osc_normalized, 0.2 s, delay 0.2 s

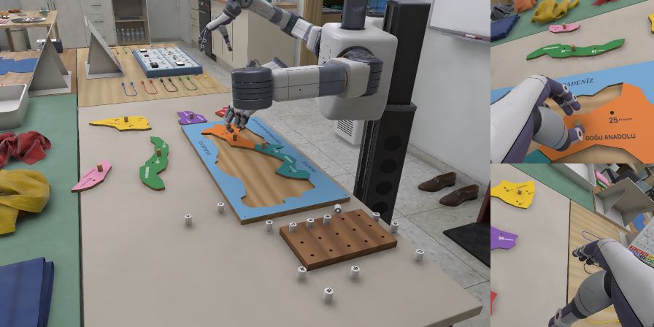R 500 -361 229, 0 0 -100, 100 0 0, 96, tips 15 -12 123, 21 106 124, 4 106 125, -13 107 122, -28 104 102. L 419 77 63, 21 -24 -95, -78 -63 -2, 23, tips 15 -28 124, 24 -66 125, 6 -66 125, -10 -40 66, -21 -39 59. Base. Camera 410 1294 549, -2 -89 -46, -100 2 1

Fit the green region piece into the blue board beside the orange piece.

[0.000, 0.000, 0.000, 0.000, 0.000, 0.000, -1.00, 0.000, 0.000, 0.000, 0.000, 0.000, 0.000, 0.000, 0.000, 0.000, 0.000, 0.000, 0.000, 0.000, 0.000, 0.000, 0.000, 0.000, 0.004, 0.000, 0.000, 0.000, 0.52, 0.000, 0.000, 0.000, 0.000, 0.000, 0.000, 0.000, 0.000, 0.000, 0.000, 0.000, 0.000, 0.000, 0.000, 0.000, 0.000, 0.000, 0.000]
